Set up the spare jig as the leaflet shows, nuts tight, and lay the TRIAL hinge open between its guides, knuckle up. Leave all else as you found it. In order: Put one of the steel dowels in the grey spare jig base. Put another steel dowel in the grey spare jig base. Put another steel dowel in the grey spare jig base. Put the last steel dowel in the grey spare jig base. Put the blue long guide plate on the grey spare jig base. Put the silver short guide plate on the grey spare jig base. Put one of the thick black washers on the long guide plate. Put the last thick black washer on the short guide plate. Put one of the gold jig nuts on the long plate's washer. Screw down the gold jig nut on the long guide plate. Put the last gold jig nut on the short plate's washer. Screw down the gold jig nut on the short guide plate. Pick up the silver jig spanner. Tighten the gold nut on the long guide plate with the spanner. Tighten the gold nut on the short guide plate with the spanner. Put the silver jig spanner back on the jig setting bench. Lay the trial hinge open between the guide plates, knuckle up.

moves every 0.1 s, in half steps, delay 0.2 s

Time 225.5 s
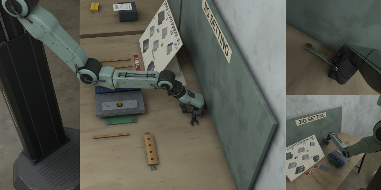C544 R558803536506600500600494496003t522540628i524572630m508553583r486549574e440750550

hold
R500502500
R500492500
R499480498
R496472495t500503499i500496498
R492472494500502500500i501496498
R488478492500514500500t501504499
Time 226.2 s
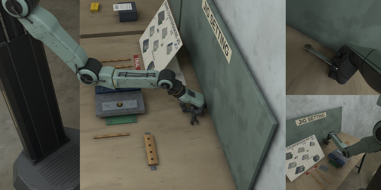C544 R558801536505600500600495496003t522540628i524572631m508553583r486549574e440750550

R487484490500528500500
R485492489500532500500
R483494486500532500500t500505498i500495498m500500499r500500499
R480496485500532500500
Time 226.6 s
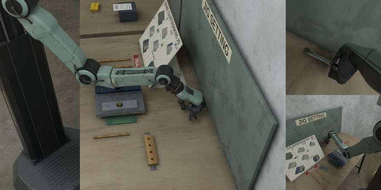C544 R555796534506600500599494485003t522540628i524572630m508553583r486549574e438752551

R479496484498532501500t500507497i501494497m500500498r500501498
R480496483498532501500
R482498484500532500500t501508496i501493496m500500497r500501498
R479500484501534502500
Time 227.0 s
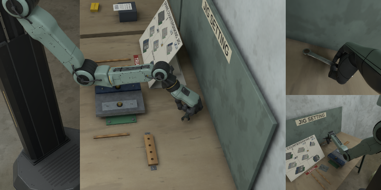C544 R551795531505600498592494461003t522540629i524571630m508553582r486550573e435754553

R479498484500534503500t502509496i502492496m500501497r500501498
R482498484498532501500
R482498484498532501500t502511495i502491496m500501498r500501498
R479498484498532501500
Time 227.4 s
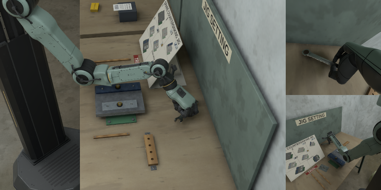C544 R546795527504600498577495436003t522540629i524571630m508553578r486551570e433755555

R479496484498532501500
R480496483500532500500
R482496484500532500500
R482498484500532503500
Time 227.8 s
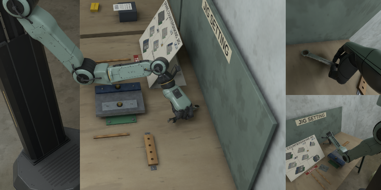C544 R541795523504600496558495419003t522541629i525571630m508554577r486552569e434755556

R480498483500532503500
R479498484498532501500
R479498484500532500500
R480498483500532500500
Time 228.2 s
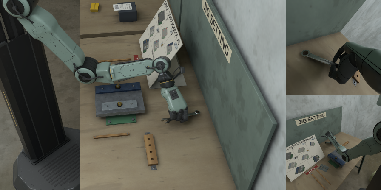C544 R537794520502600496539495408003t522541629i525571630m508554577r486552569e436754556

R479496481498532501500
R474496478500528503500
R466498471501526502500
R452496462500528500500
